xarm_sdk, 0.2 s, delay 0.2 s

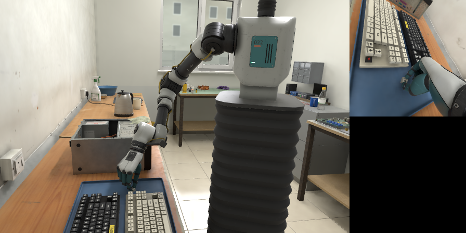R 225 -443 20, 1 0 -100, 98 -19 1, 3, tips 15 33 124, 16 58 126, 7 44 71, -10 41 63, -21 40 56. Base. Camera 1072 -59 529, -94 -25 -24, -26 97 3
arm.set_servo_cartesian([225.2, -442.5, 19.6, 179.6, 0.1, 78.8])
arm.set_gripper_position(23)
arm.move_thumb(14.9, 33.4, 124.2)
arm.move_index(15.6, 58.3, 125.8)
arm.move_middle(6.7, 43.6, 70.7)
arm.move_ring(-9.6, 40.5, 62.7)
arm.move_little(-21.0, 39.6, 56.4)
base.move(0.0, 0.0, 0.0)

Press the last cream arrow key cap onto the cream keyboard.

arm.set_servo_cartesian([227.4, -428.5, 57.0, 180.0, 0.1, 94.5])
arm.set_gripper_position(0)
arm.move_thumb(16.8, 50.4, 118.2)
arm.move_index(18.7, 39.2, 118.1)
arm.move_middle(6.7, 43.7, 66.7)
arm.move_ring(-9.6, 40.5, 59.2)
arm.move_little(-21.0, 39.6, 54.4)
base.move(0.1, 0.0, 0.0)
